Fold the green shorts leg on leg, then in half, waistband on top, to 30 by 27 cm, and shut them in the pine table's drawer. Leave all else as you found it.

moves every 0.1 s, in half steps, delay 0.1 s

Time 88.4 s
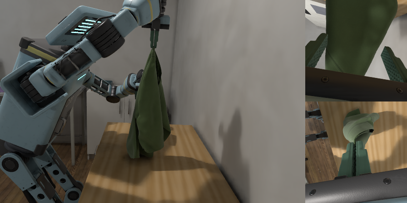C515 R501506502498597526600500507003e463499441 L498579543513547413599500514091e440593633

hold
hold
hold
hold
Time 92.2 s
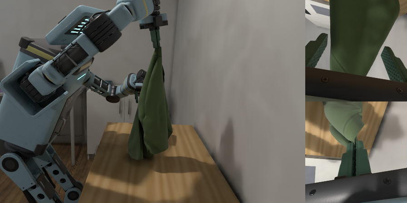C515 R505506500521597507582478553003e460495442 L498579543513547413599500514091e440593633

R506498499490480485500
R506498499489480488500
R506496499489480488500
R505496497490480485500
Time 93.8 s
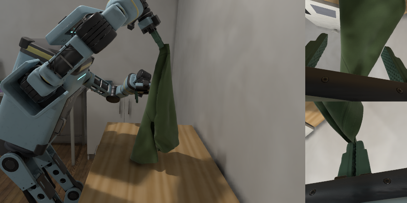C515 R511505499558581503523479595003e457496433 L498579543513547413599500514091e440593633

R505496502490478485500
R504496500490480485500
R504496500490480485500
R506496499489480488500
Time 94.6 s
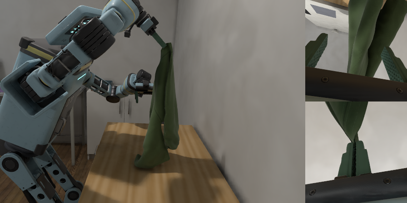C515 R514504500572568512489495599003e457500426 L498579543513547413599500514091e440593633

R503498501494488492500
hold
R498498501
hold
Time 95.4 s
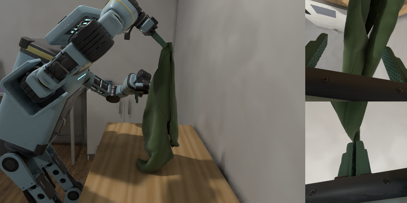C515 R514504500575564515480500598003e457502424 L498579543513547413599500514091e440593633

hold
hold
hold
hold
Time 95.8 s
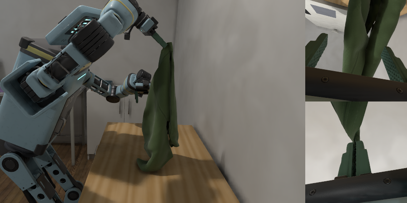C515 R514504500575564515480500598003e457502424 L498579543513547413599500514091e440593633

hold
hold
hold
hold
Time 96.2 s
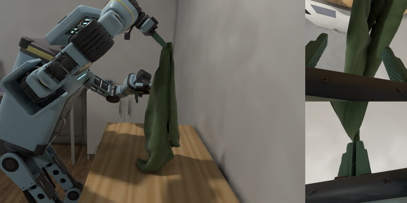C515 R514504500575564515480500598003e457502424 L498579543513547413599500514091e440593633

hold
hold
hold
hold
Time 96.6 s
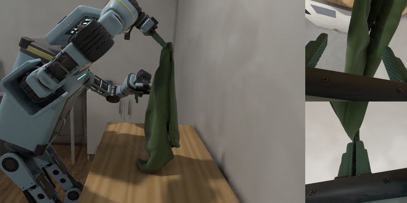C515 R514504500575564515480500598003e457502424 L498579543513547413599500514091e440593633

hold
hold
hold
hold
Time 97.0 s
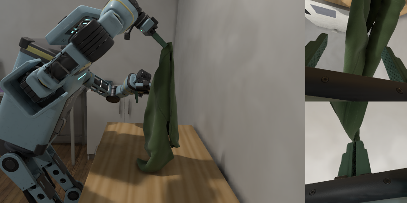C515 R514504500575564515480500598003e457502424 L498579543513547413599500514091e440593633

hold
hold
hold
hold
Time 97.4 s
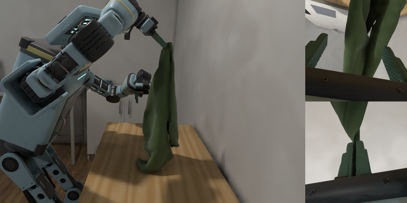C515 R514504500575564515480500598003e457502424 L498579543513547413599500514091e440593633

hold
hold
hold
hold
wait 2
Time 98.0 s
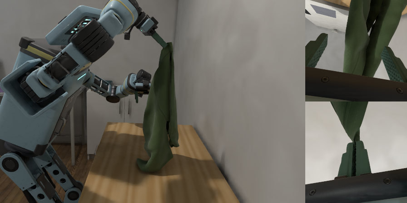C515 R514504500575564515480500598003e457502424 L498579543513547413599500514091e440593633

hold
hold
hold
hold
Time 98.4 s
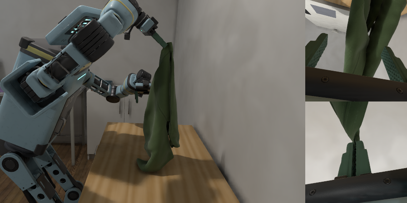C515 R514504500575564515480500598003e457502424 L498579543513547413599500514091e440593633

hold
hold
hold
hold
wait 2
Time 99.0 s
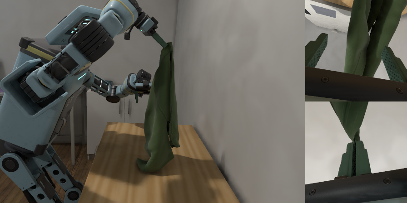C515 R514504500575564515480500598003e457502424 L498579543513547413599500514091e440593633

hold
hold
hold
hold
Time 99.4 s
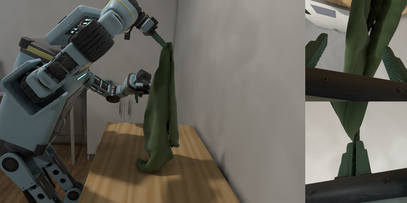C515 R514504500575564515480500598003e457502424 L498579543513547413599500514091e440593633

hold
hold
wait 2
L523504493498512501494
L548508484496526500489
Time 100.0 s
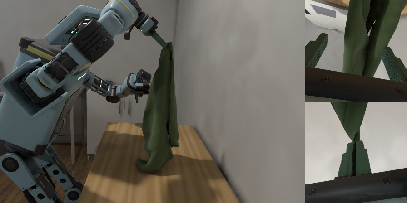C515 R514504500575564515480500598003e457502424 L498579543513547413599500514091e440593633

L559510479496530500500
L557508480496530500484
L554508483496530500500
R498498501 L554510483496528500479
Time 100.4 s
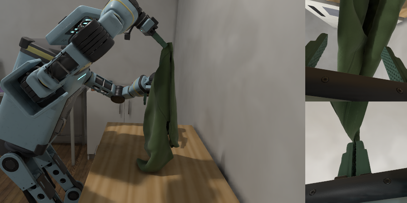C515 R514504500575564515480500598003e457502424 L510581540493544410600500493091e452589621

L551508485496526500500
L546508485498524501500
L535506489498516501500
hold
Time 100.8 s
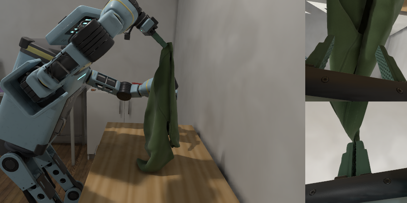C515 R514504500575564515480500598003e457502424 L521583536474541413596500472070e463579606

hold
L501502502502500499500
hold
hold
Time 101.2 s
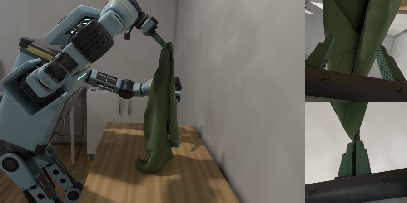C515 R514504500575564515480500598003e457502424 L523583536472541413595500469070e465576603

L500500500
hold
hold
hold
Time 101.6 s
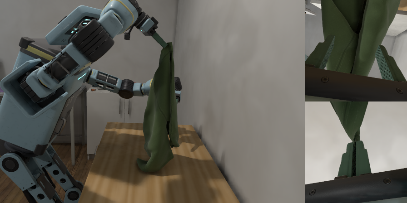C515 R514504500575564515480500598003e457502424 L523583536472541413595500469070e465575603

hold
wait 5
R499520512 L493504522500494500500
R498540523502498499500 L487510540502488499500
R498548530500496500500 L484514548504486498500
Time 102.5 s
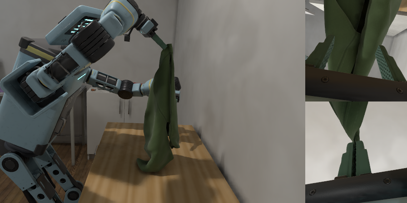C515 R514507501575564516480500598003e457502424 L522584539474542413596500472070e464577605

R495546530 L483512545504486500500e468528559
R494546528 L482516543503486501500e467526558
R497544529500498500500 L482518543502486499500
R496540531 L482516543502486499500
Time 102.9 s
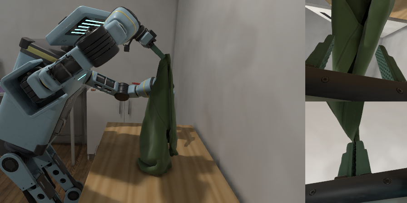C515 R513517508575564517478500598003e460505426 L518587548484544412598500483070e457584617

R494540532502498499500 L482518543503486501500
R495540534e513506516 L483520542503486501500
R495538534500498500500e513504520 L483520540504488498500
R493538535500496500500e514506522 L482520539504488498500
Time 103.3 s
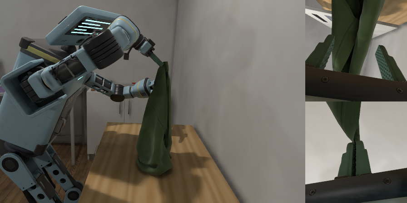C515 R512526515575564518477499597003e464507429 L514591558494546411600500494070e448589627

R493536535 L482522539503486501500
R494534537 L482524539503486501500
R493534539500498500500 L482526539502486499500
R491534540 L481526537500486500500
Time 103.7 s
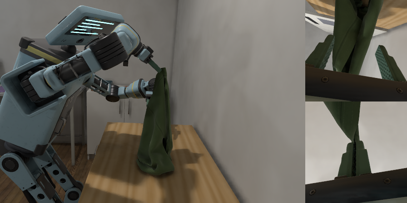C515 R511534523574564519475499597003e467509435 L510596566504548412600500504070e439592636

R491532540499498498500 L480526535501486502500
R490530541 L480528535503486501500
R491528543500498500500 L480530535502486499500
R492528545 L479532533502486499500
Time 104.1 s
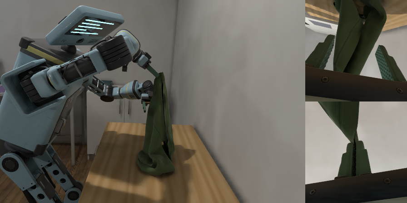C515 R509541532574564520474500597003e470510443 L505602574513549414599500515070e428595642

R490528546500498500500 L479534533503486501500
R488528547500496500500 L479534533501486502500
R489524544 L482532530500488500500
R493514526 L489520517500492500500
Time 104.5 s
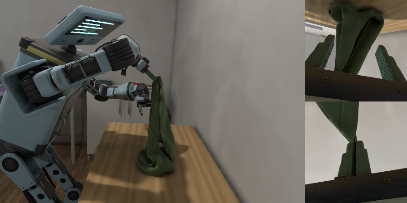C515 R507548542573564521472500596003e473512452 L501610581522550416597500526070e417596648

hold
hold
hold
hold
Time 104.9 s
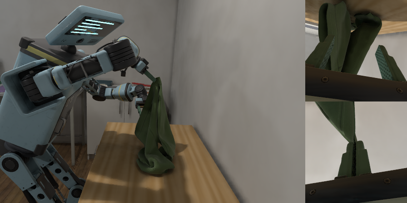C515 R506549544573564521472500596003e473513456 L500611583524550417596500528070e413596649

R499498503
B500502500
B500506500
B500511500
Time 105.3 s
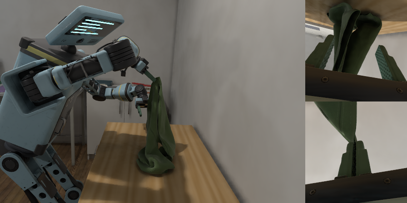C515 R506549545573564522472500596003e473513456 L500611583524550417596500528070e413596649

B500517500
B500522500
B500527500
B500530500
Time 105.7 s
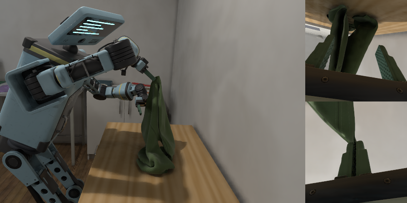C515 R506549553573564522472500596003e473513463 L499611591524550417596500528070e413596656

B500533500
B500534500
B500535500
B500535500
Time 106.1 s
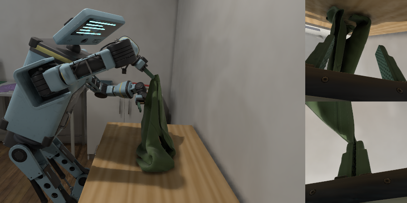C515 R505549568573564522472500596003e472513477 L498611606524550417596500528070e412596670

B500534500
B500532500
B500529500
B500526500
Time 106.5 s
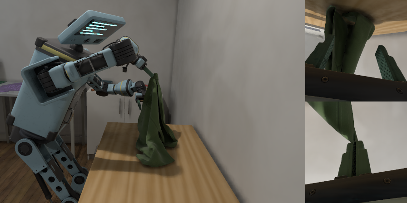C515 R504549583573564521472500596003e471513492 L497611621524550417596500528070e411596686

B500521500
B500516500
B500511500
hold
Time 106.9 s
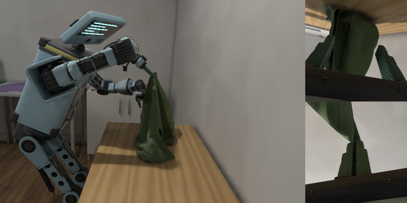C515 R503549592573564521472500596003e470513502 L497611630524550417596500528070e410596695

hold
hold
hold
hold
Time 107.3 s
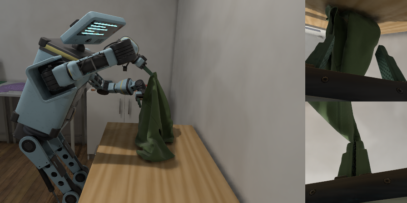C515 R503549591573564522472500596003e470513503 L497611630524550417596500528070e410596696

hold
hold
hold
hold
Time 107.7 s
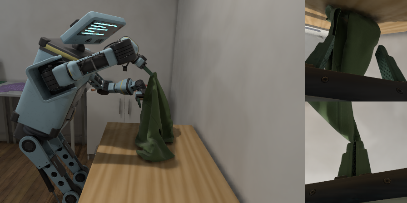C515 R503549592573564522472500596003e470513503 L497611630524550417596500528070e410596696

hold
hold
hold
hold
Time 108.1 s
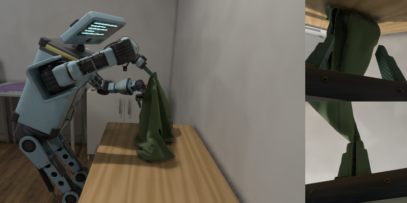C515 R503549592573564522472500596003e470513503 L497611630524550417596500528070e410596696

hold
hold
hold
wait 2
L496512484504504500500
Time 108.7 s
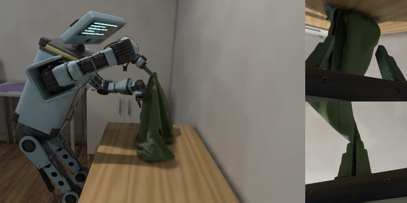C515 R503549592573564522472500596003e470513503 L497611630524550417596500528070e410596696

L494524467507506501500
L493528461508506503500
L492530462508508503500
L492530462510508502500
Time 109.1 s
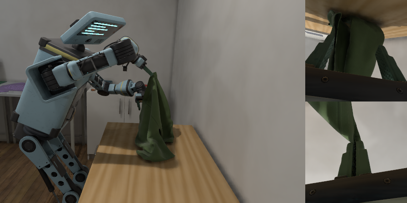C515 R503549592573564521472500596003e470513503 L496615624521554418597500525070e412598694

L492528463510508502500
L494528462510508502500
L494528462510506502500
L492528462508506503500
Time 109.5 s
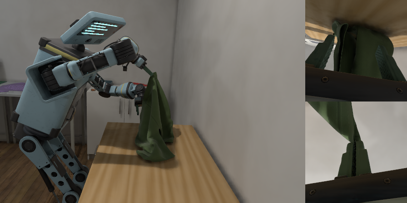C515 R503549592573564521472500596003e470513503 L494622616515560421598500518070e416600690

L492526466508508503500
L496516479
hold
hold
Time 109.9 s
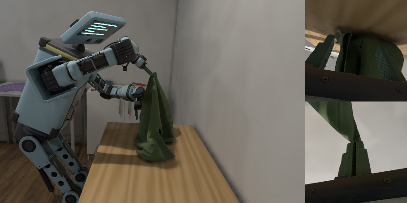C515 R503549592573564521472500596003e470513503 L493627609510564424599500514070e420602686

hold
L494504485497502499493
L491508469495506498485
L490508463493508499500
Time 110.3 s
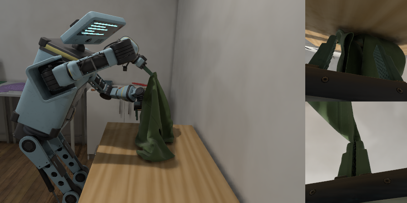C515 R503549592573564522472500596003e470513503 L492628607510563423599500512056e420603686

L491508464493506499495
L493508465493506499500
L498508465493506499500
L500508464
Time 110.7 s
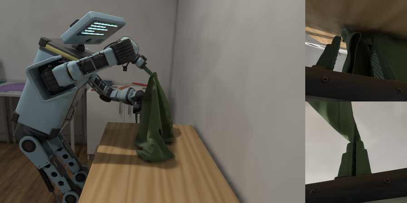C515 R503549592573564521472500596003e470513503 L491629599506558419600500507050e420606682

L501508466
L502508465
L503508467500500500497
L501504479
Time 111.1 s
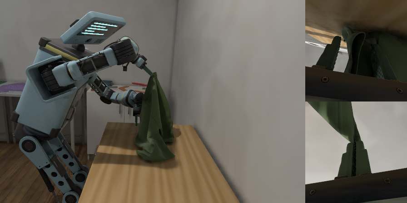C515 R503549592573564521472500596003e470513503 L491631591505557418600500506049e423608677

hold
hold
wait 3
L501502502500500500487
L501506502500500500473
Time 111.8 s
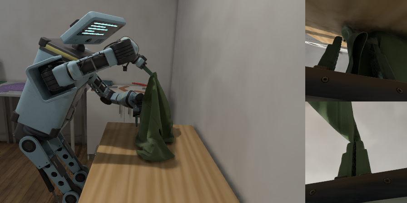C515 R503549592573564522472500596003e470513503 L491631589505557418600500506047e423609675

L501508502
L501508502
hold
hold
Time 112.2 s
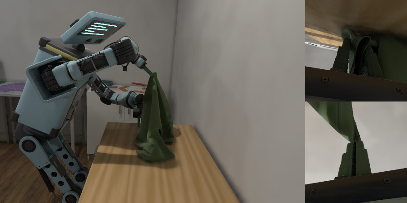C515 R503549592573564522472500596003e470513503 L491633590505557418600500506020e423609675

L500500500500500500490
L500500500500500500490
L500500500500500500495
L500500500500500500495
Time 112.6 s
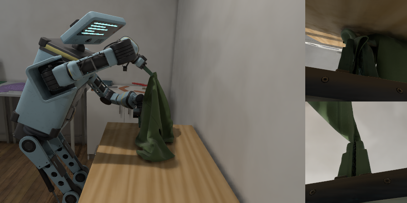C515 R503549592573564522472500596003e470513503 L491633590505557418600500506010e423609675

hold
hold
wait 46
R499496498507508505500 L504490529504500495500
R499494498514518511500 L508478559508498489500
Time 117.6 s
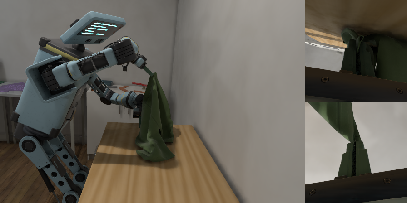C515 R503549592573565521473499596003e470513503 L491633590505558418600500506003e423609675

R497492499515520512500 L510474571509498486500
R497492499515520512500 L509474570508500489500
R499492498515520512500 L512472568508500489500
R499490498515520512500 L513470565510500488500
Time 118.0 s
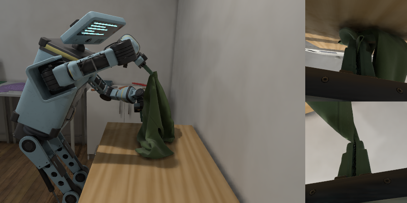C515 R503547591570569518489485598003e470513504 L493627606512562423599490507003e420604684

R499490498515520512500 L512470563510500488500
R497490499515520512500 L513468561508500489500
R498488496515522512500 L515468555508500489500
R498488496515520512500 L515466551509500486500
